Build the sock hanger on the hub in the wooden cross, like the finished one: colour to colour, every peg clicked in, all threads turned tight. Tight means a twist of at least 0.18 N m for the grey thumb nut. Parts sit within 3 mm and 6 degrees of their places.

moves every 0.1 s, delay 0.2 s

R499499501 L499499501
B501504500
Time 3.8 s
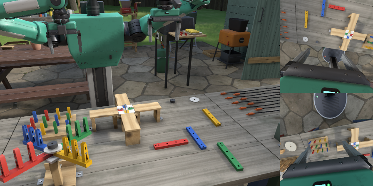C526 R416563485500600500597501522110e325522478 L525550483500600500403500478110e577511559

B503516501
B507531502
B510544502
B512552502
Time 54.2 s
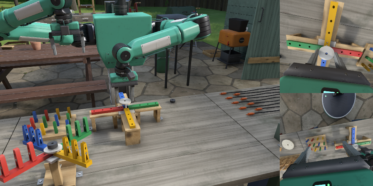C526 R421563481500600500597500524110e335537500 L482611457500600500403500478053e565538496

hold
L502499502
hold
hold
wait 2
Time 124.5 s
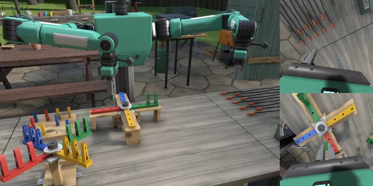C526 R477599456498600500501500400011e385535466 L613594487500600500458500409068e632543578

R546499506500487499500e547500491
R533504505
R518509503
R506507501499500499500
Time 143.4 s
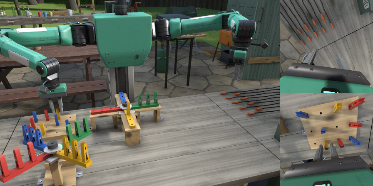C526 R403628461500600500403500477024e326553509 L613594487500600500458500409068e632543578

hold
R500499501500500500476
hold
hold
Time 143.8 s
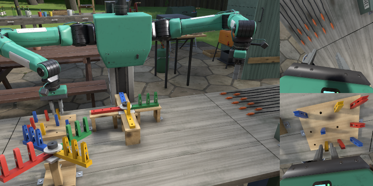C526 R403628461500600500403500477024e326553509 L613594487500600500458500409068e632543578

hold
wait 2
R502488500
R506476498
R520473493e511487482
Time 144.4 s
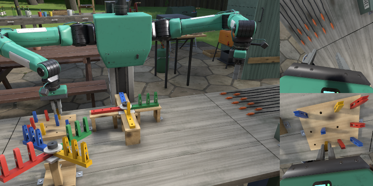C526 R403627461499600500403499477011e326553509 L613594487500600500458500409068e632543578

R533476488e521481468
R540478485
R543478484
R544478485
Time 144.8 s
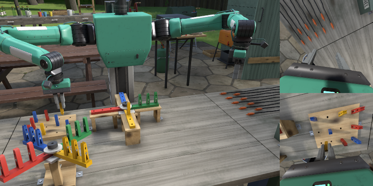C526 R413617457500600500403500477011e334546498 L613594487500600500458500409068e632543578

R543478485
R543478484e538482468
R544480483
R545483483
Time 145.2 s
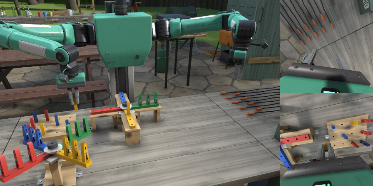C526 R433608451499600500403499477011e350539484 L613594487500600500458500409068e632543578

R545486484
R545486483
R545486483e545490479
R545486483
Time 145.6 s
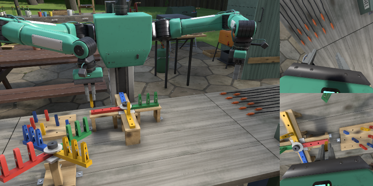C526 R453601443499600500403499477011e368534473 L613594487500600500458500409068e632543578

R545487483499501500500
R544488484
R541491485
R534503488
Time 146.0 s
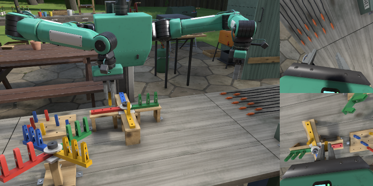C526 R473595436499600500403499478011e389531466 L613594487500600500458500409068e632543578

R525515491
R514519494
R505516498
R500509500
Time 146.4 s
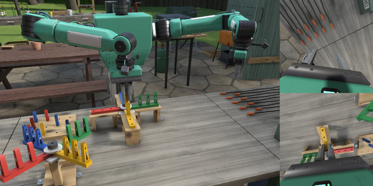C526 R488598431499600500403499478011e401534463 L613594487500600500458500409068e632543578

R499502501
hold
hold
hold
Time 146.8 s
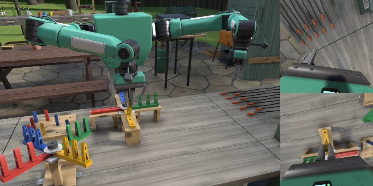C526 R489602431499600499403499478011e402535463 L613594487500600500458500409068e632543578

hold
R498499501
R497499501
hold
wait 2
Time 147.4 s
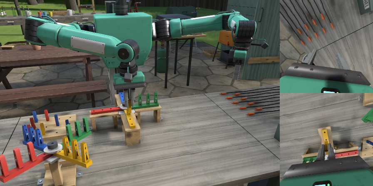C526 R488602431499600499403499478011e401535463 L613594487500600500458500409068e632543578

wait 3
R500507501
R500515501500499499500
R500514501
R499509501500499500500
R499504501e505500499
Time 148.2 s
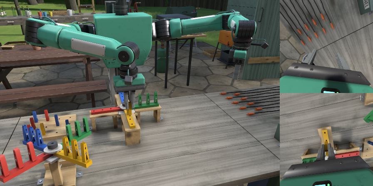C526 R489606431500600500403500477011e402537462 L613594487500600500458500409068e632543578

R499503501
R499509501
R498515501
R498514501
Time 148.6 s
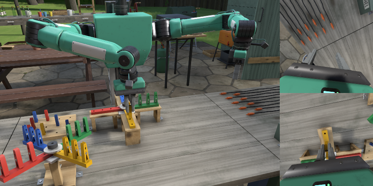C526 R489608431500600499403500476011e402538462 L613594487500600500458500409068e632543578

hold
R498506501
R498503501
R498502501
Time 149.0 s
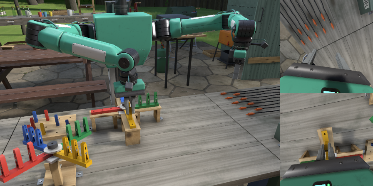C526 R489610431500600499403500476011e402538462 L613594487500600500458500409068e632543578

hold
hold
hold
R498502501500500500515
hold
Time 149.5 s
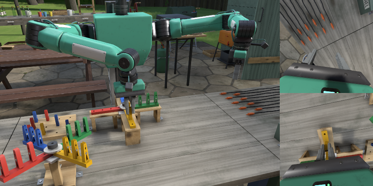C526 R489610431500600499403500476011e402538462 L613594487500600500458500409068e632543578

R499500501
hold
hold
hold
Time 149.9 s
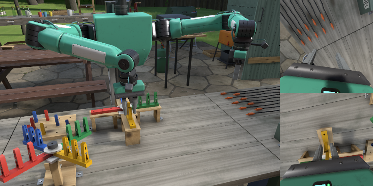C526 R488611431500600500403500476026e402539462 L613594487500600500458500409068e632543578

hold
R499486500
R497474501
R490473501
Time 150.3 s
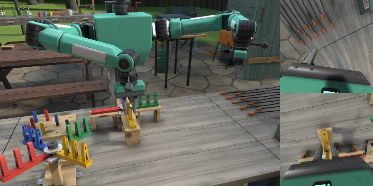C526 R489608431500600500403500476026e402538462 L613594487500600500458500409068e632543578

R481481501500500500503
R467491502
R455499502
R449505502
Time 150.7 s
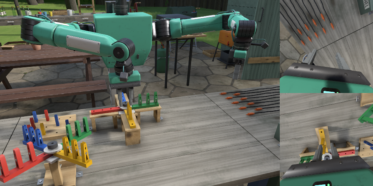C526 R478600431500600499403500476029e394534464 L613594487500600500458500409068e632543578

R448508503e459504513
R449509503e460504515
R450509502e462506516
R449509502
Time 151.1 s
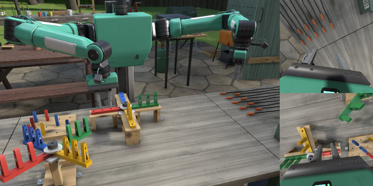C526 R459603431500600499403500476029e374535469 L613594487500600500458500409068e632543578

R448509502
R449508503
R449509503
R449509502
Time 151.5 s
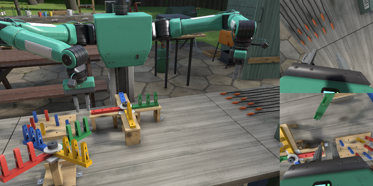C526 R437608431500600500403500476029e357539478 L613594487500600500458500409068e632543578

R449509502e471508524
R450508503e473507525
R450508503e475508525
R454509502
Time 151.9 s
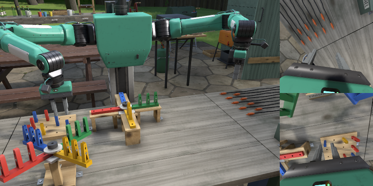C526 R415612431500600500403500476029e342543489 L613594487500600500458500409068e632543578

R460510501
R473513502
R487513502
R496507501
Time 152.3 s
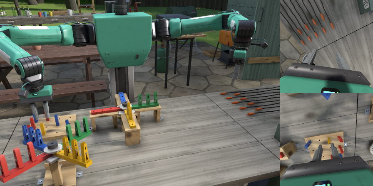C526 R397618432500600500403500476029e334548498 L612594487500600500458500409068e632543578

hold
R500499501
hold
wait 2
R501499501
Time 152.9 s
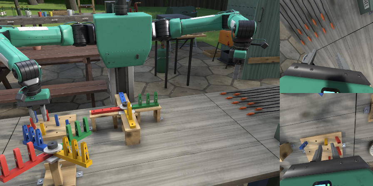C526 R396619432500600500403500476029e334548499 L613594487500600500458500409068e632543578

R502499501
hold
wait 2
R500510501500501500500
R501519502500501500495
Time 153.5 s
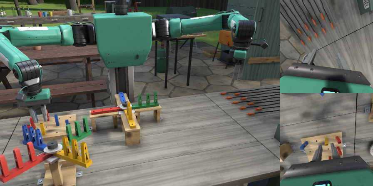C526 R397619432500600500403500476029e334548498 L613594487500600500458500409068e632543578

R500520502
R500515501
R499510501
R500505501
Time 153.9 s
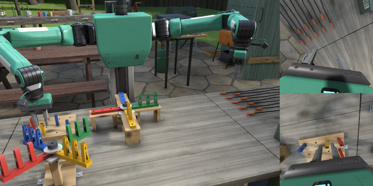C526 R397626432500600500403500477029e334550497 L613594486500600500458500409068e632543578

hold
hold
R499499501500500500476
hold
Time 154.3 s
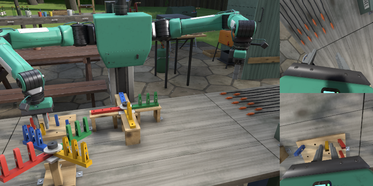C526 R397628432500600500403500477024e335551497 L613594487500600500458500409068e632543578

hold
hold
hold
hold
R503488500
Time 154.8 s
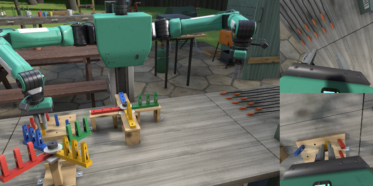C526 R397628432500600500403500477011e335551497 L613594487500600500458500409068e632543578

R509477500
R526476498e513489485
R540481496e523485475
R549485494
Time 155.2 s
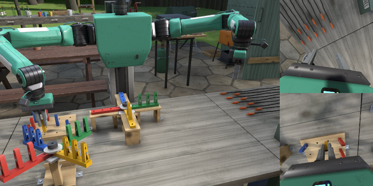C526 R402622431500600500403500477011e337548495 L612594487500600500458500409068e632543578

R551486494
R552486494
R551486494
R552485495
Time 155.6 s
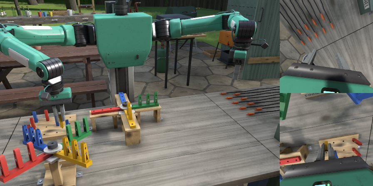C526 R424615429500600500403500477011e350543482 L613594486500600500458500409068e632543578

R552486495e541489474
R552486494
R551486494
R551486494
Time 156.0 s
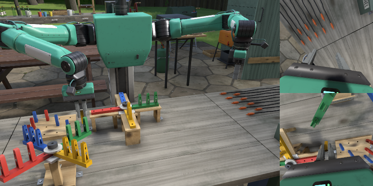C526 R448609427500600500403500477011e368539472 L613594487500600500458500409068e632543578

R551486494
R551486494
R551486494e549493488
R547487495
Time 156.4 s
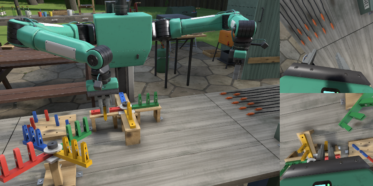C526 R471603424500600500403500477011e388537465 L613594487500600500458500409068e632543578

R542490495499499500500
R529497497
R517504498
R506504499
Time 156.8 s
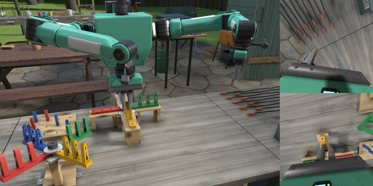C526 R489600423499600500403499476011e405535462 L613594487500600500458500409068e632543578

hold
R498499501
hold
hold
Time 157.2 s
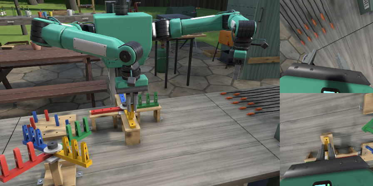C526 R491601422499600499403499476011e407536462 L613594487500600500458500409068e632543578

hold
R498499501
R497499501
hold
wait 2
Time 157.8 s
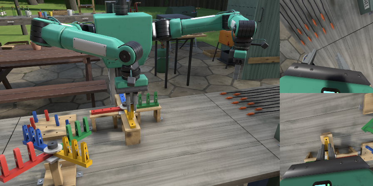C526 R491601422499600499403499476011e407536462 L613594487500600500458500409068e632543578

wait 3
R500508501
R501516501500499500500
R500515501
R499509501
